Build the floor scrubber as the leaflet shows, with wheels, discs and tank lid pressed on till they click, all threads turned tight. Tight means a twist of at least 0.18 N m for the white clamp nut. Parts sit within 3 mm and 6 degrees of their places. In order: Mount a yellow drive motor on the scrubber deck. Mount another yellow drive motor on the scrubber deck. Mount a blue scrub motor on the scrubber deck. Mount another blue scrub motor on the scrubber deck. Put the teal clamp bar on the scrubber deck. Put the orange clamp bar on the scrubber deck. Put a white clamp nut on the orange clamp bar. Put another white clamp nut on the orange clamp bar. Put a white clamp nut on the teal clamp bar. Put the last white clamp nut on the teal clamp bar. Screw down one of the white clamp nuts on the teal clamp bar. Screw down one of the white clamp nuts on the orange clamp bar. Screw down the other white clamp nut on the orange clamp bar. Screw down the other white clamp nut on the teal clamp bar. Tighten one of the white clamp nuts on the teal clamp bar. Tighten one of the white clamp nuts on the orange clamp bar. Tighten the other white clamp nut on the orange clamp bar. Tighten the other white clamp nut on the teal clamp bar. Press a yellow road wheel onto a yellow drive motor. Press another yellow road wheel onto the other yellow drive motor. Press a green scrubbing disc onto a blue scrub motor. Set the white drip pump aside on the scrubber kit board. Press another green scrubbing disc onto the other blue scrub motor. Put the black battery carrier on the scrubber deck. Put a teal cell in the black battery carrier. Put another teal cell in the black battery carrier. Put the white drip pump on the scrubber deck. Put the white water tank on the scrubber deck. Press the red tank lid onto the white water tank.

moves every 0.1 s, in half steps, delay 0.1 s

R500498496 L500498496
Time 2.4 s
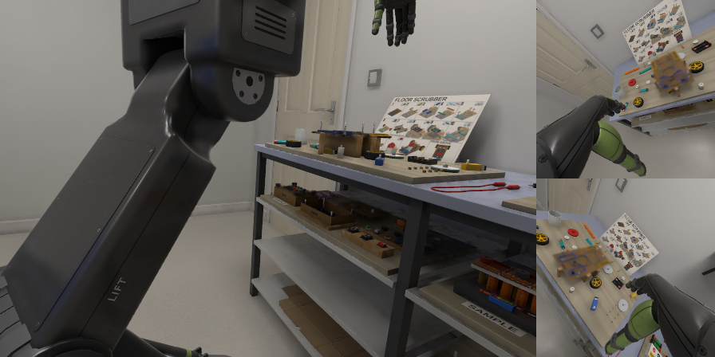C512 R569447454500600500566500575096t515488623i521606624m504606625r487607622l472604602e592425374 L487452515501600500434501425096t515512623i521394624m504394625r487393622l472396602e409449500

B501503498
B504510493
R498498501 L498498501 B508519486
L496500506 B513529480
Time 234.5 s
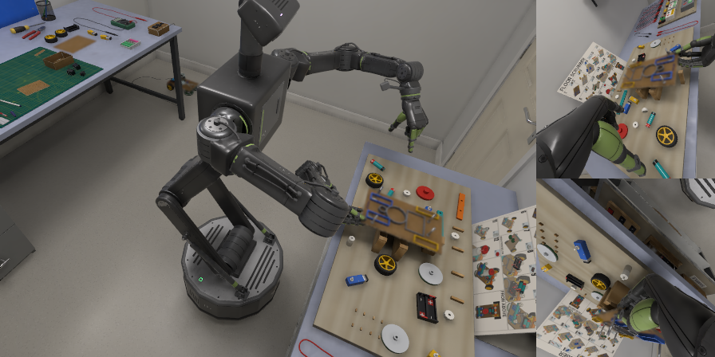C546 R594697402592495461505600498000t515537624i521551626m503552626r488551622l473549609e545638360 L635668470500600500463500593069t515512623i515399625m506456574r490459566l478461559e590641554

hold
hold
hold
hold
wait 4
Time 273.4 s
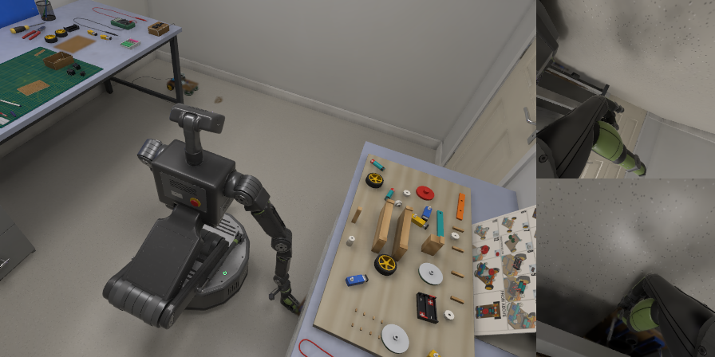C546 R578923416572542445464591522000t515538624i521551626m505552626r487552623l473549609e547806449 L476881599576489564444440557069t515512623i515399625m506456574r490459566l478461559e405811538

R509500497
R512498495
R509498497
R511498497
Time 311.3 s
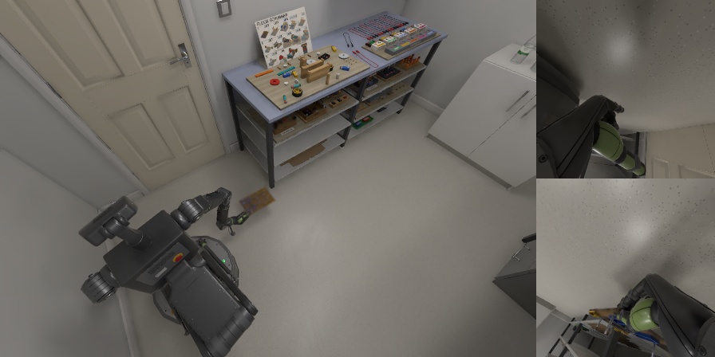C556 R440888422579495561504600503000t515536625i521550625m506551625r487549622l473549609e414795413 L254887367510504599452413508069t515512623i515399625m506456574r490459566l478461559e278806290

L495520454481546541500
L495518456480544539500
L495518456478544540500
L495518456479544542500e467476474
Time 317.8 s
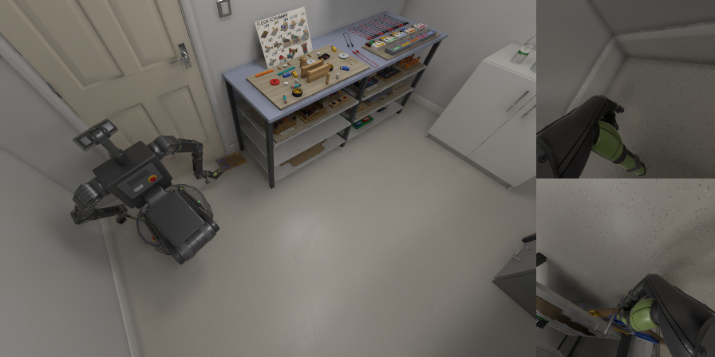C556 R376897532580502560498600499000t515536625i521550625m506551625r487549622l473549609e350798518 L193910428518598501598482504069t515512623i515399625m506456574r490459566l478461559e203797385

R487532512492502509500
R489530512492500509500
R489528512493500510500
R491526511493502510500
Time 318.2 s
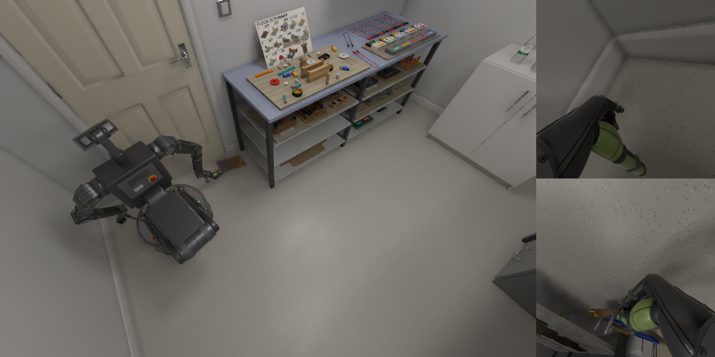C556 R373905535580511559491599493000t515536625i521550625m506551625r487549622l473549609e347800516 L193910428518598501598482504069t515512623i515399625m506456574r490459566l478461559e203797385

R490526509493502510500
R490522509493500510500
R492520509493500510500
R493520506493500510500
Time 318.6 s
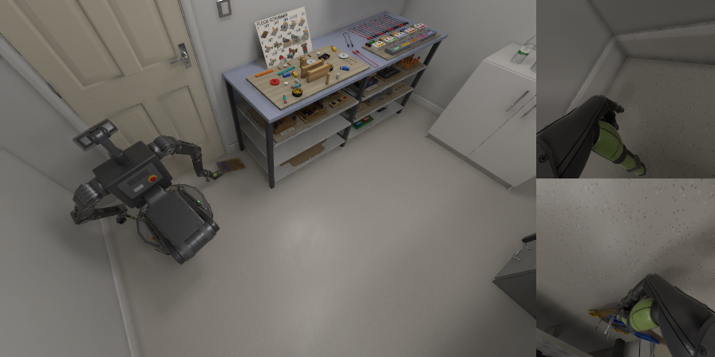C556 R371911537579521557483598487000t515536625i521550625m506551625r487549622l473549609e346802514 L193910428518598501598482504069t515512623i515399625m506456574r490459566l478461559e203797385

R493520506493502510500
R493518506493500510500
R493518506493500510500
R495516506494500508500
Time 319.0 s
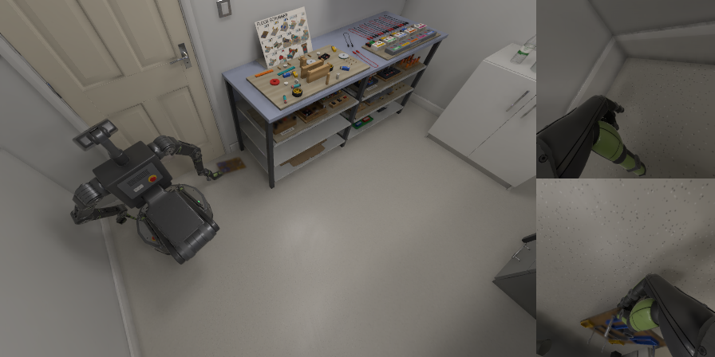C556 R370916538578530555476595482000t516537624i521550626m506551625r487550622l473549609e345803513 L193910428518598501598482504069t515512623i515399625m506456574r490459566l478461559e203797385

R495514504494500508500m499489494
R495514504495500510500
R495516504493500510500i495462475m500490495r502489495
R495514504494500508500t509550463m502492496
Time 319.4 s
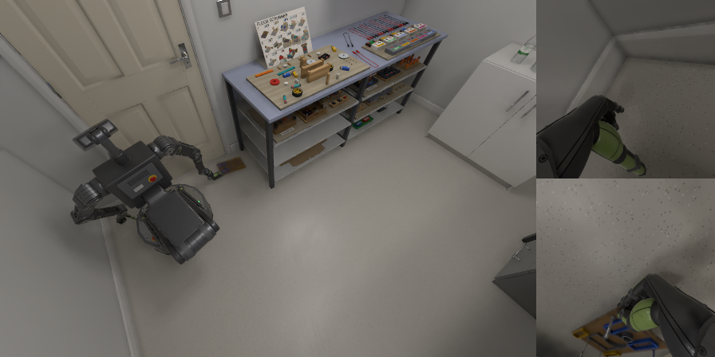C556 R369920539576538553470593477000t515538624i522552626m503552626r487551623l473549609e344804511 L193910428518598501598482504069t515512623i515399625m506456574r490459566l478461559e203797385

R497508503497500505500
Rt508549465i495460474m501490495r503486493
R500500500499498502500m501489494
hold
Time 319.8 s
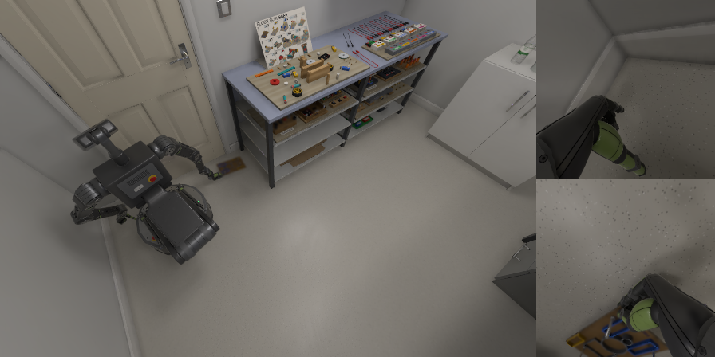C556 R368922539575542552467591475000t516539623i521553626m504553626r486552623l473549609e343806509 L193910428518598501598482504069t515512623i515399625m506456574r490459566l478461559e203797385

R500498500501500502500r505485492
hold
hold
hold
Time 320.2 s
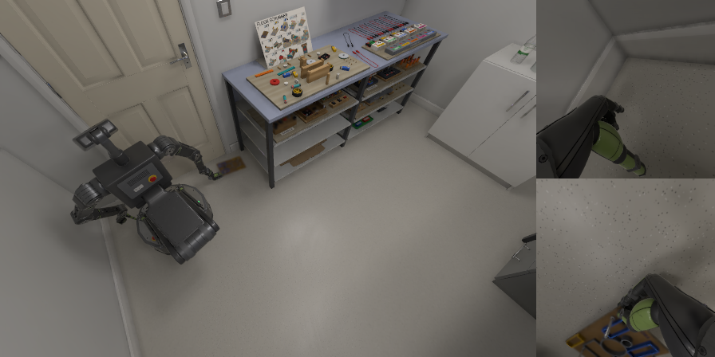C556 R368922539574542552467591475000t516539623i521553626m505552626r486550623l473549609e344805510 L193910428518598501598482504069t515512623i515399625m506456574r490459566l478461559e203797385

hold
R499500502498500501500
R499500502496500499500
R498500501496500499500
R498498501496500499500
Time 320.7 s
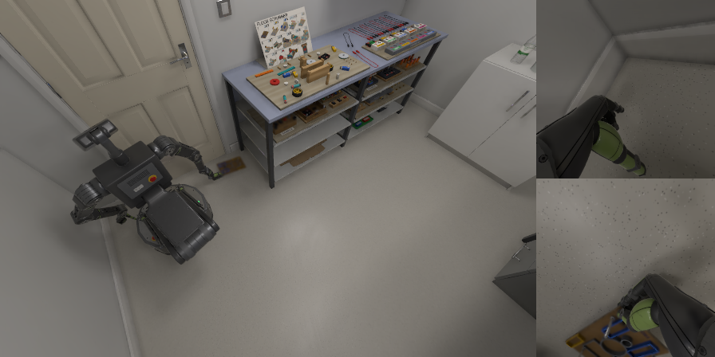C556 R368922539575542551468591473000t516539623i521553626m505552626r486550623l473549609e343806509 L193910428518598501598482504069t515512623i515399625m506456574r490459566l478461559e203797385

Rt507548466m500488493r504486493
hold
Rm501490494
Rm503493496
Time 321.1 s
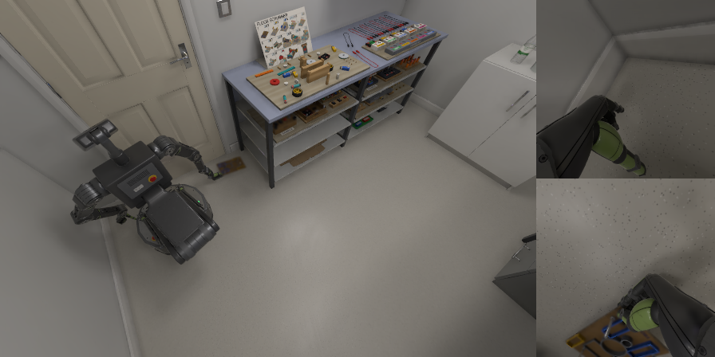C556 R368922539575542550468590472000t516539623i521553626m502552626r487550623l473549609e343806509 L193910428518598501598482504069t515512623i515399625m506456574r490459566l478461559e203797385

hold
Rt506548467m501490495 B499493500
Rm501489494 B496482500
B493469500
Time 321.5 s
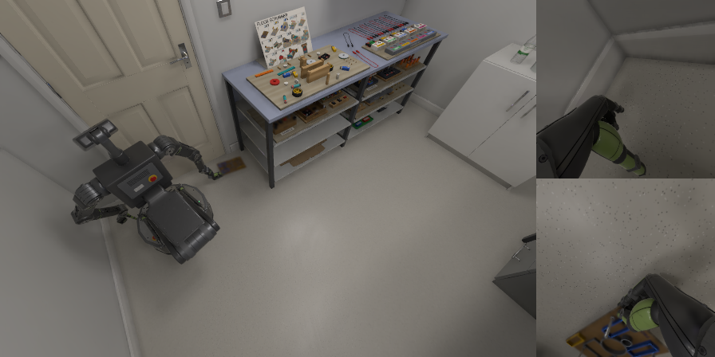C556 R369921540575542551468591472000t516539623i521553626m503552626r487551623l473549609e343806510 L194911429518598501598482504069t515512623i515399625m506456574r490459566l478461559e204797385

B491457500
R502504501500500500500m500488493 B490448500
B489442500
B488439500
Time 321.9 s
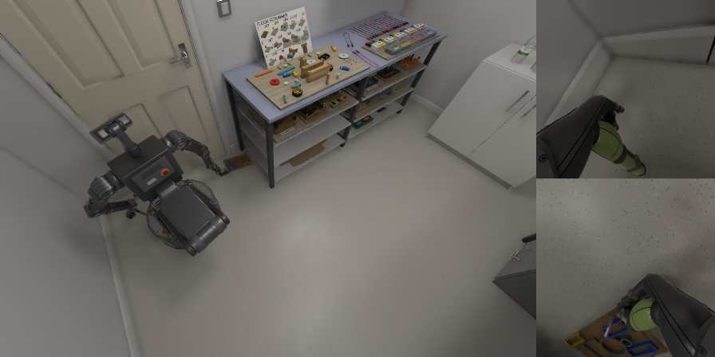C556 R385922552576542550469591472000t516539623i521553626m505552626r487551623l473549609e357806519 L210910440518598501598482504069t515512623i515399625m506456574r490459566l478461559e218797395

B488438500
B488440500
B490446500
B491455500
